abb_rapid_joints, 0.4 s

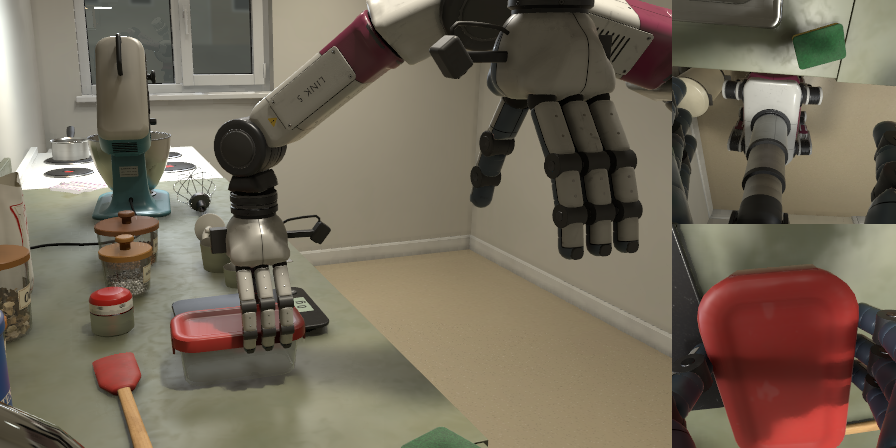R joints 110 0 -32 68 -141 54 54, 595 -408 65, -2 2 -100, 5 100 1, 92, tips 0 -57 145, 23 53 147, 0 53 147, -23 53 147. L joints 124 8 72 89 125 80 -18, 459 -32 294, 0 0 -100, 0 -100 0, 126, tips 0 76 145, 23 -74 147, 0 -74 147, -23 -74 147. Torso joints 308. Camera 773 391 415, -32 -91 -26, -94 33 0
T_ROB_R: MoveAbsJ [110.4,0.3,-32.4,68.4,-140.8,53.8,53.9], vmax, fine, tool0;
T_ROB_R: g_MoveTo 91.7;
T_ROB_R: Set_thumb [0.0,-56.7,145.2];
T_ROB_R: Set_index [23.0,52.6,146.6];
T_ROB_R: Set_middle [0.0,52.7,146.7];
T_ROB_R: Set_ring [-23.0,52.8,146.7];
T_ROB_L: MoveAbsJ [124.4,8.0,72.0,89.1,124.7,80.1,-17.5], vmax, fine, tool0;
T_ROB_L: g_MoveTo 126.1;
T_ROB_L: Set_thumb [0.0,75.8,144.9];
T_ROB_L: Set_index [23.0,-74.1,146.5];
T_ROB_L: Set_middle [0.0,-74.1,146.5];
T_ROB_L: Set_ring [-23.0,-74.1,146.5];
Set_torso [308.2];

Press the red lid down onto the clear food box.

T_ROB_R: MoveAbsJ [108.2,0.0,-33.3,67.0,-139.2,53.8,53.7], vmax, fine, tool0;
T_ROB_R: g_MoveTo 77.0;
T_ROB_R: Set_thumb [0.0,-32.0,145.2];
T_ROB_R: Set_index [23.0,39.0,146.7];
T_ROB_R: Set_middle [0.0,39.1,146.8];
T_ROB_R: Set_ring [-23.0,39.1,146.8];
T_ROB_L: MoveAbsJ [124.2,7.8,71.9,88.7,124.6,80.1,-17.7], vmax, fine, tool0;
Set_torso [309.3];
